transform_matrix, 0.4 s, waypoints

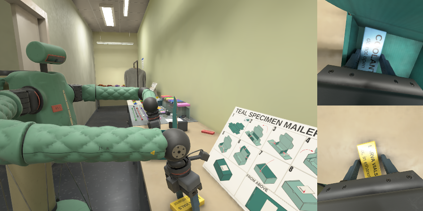R 930 -483 16, 19 17 -97, 66 -75 0, 63. L 777 -16 38, 25 3 -97, 13 -99 0, 55. Base. Camera 918 -970 404, -15 97 -17, 99 15 -1
right matrix: 0.723 0.663 0.194 0.930 0.640 -0.749 0.173 -0.483 0.260 -0.001 -0.966 0.016; gripper: 0.063
left matrix: 0.959 0.129 0.252 0.777 0.125 -0.992 0.033 -0.016 0.255 0.000 -0.967 0.038; gripper: 0.055
base: 0.000 0.000 0.000

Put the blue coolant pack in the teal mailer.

right matrix: 0.723 0.663 0.195 0.930 0.640 -0.749 0.173 -0.483 0.261 0.000 -0.965 0.014
left matrix: 0.959 0.128 0.254 0.776 0.124 -0.992 0.031 -0.016 0.256 0.002 -0.967 0.019; gripper: 0.051
